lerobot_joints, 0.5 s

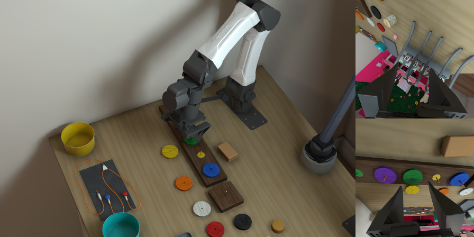R joints 10 -14 131 48 90 0, 282 -261 57, 26 5 -96, -18 98 0, 62. L joints -32 -19 122 56 49 -24, 302 336 143, 58 -41 -71, 14 90 -41, 75. Camera 939 675 1433, -36 -55 -75, -84 55 0
{"right_j1.pos": 9.7, "right_j2.pos": -13.7, "right_j3.pos": 130.5, "right_j4.pos": 47.7, "right_j5.pos": 89.6, "right_j6.pos": -0.5, "right_grip.pos": 83, "left_j1.pos": -32.1, "left_j2.pos": -19.4, "left_j3.pos": 122.3, "left_j4.pos": 56.1, "left_j5.pos": 49.1, "left_j6.pos": -23.9, "left_grip.pos": 100}

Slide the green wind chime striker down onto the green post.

{"right_j1.pos": 9.6, "right_j2.pos": -13.4, "right_j3.pos": 131.9, "right_j4.pos": 46.5, "right_j5.pos": 89.6, "right_j6.pos": -0.8, "right_grip.pos": 83, "left_j1.pos": -32.1, "left_j2.pos": -19.4, "left_j3.pos": 122.3, "left_j4.pos": 56.1, "left_j5.pos": 49.1, "left_j6.pos": -23.9, "left_grip.pos": 100}
